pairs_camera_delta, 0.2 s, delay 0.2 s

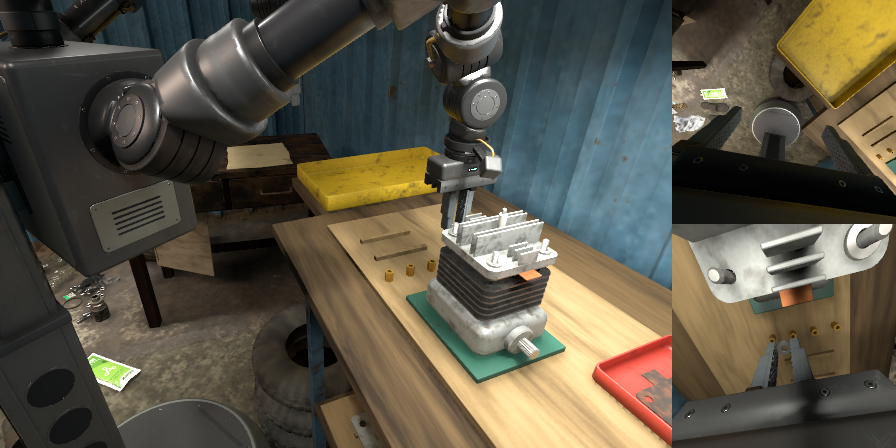R 207 -4 687, 1 87 49, -93 18 -31, 18. L -147 -320 991, 0 88 48, 80 29 -53, 110. Camera 1297, 0 -88 -48

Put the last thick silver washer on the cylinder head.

R: position x=+21 y=-50 z=-64 rotation rx=-0.3 ry=-0.1 rz=+0.2 grip=-18 | L: position x=+0 y=+0 z=+0 rotation rx=+0.0 ry=-0.1 rz=-0.1
